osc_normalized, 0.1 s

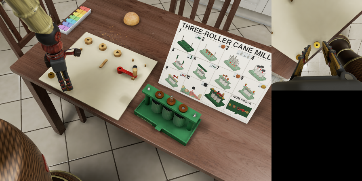R 369 324 58, 0 0 -100, -15 -99 -1, 46. Camera 356 -373 898, 26 51 -82, 90 -44 1

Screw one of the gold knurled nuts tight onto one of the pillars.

[0.000, 0.001, -0.037, 0.000, 0.000, 0.000, 0.30]
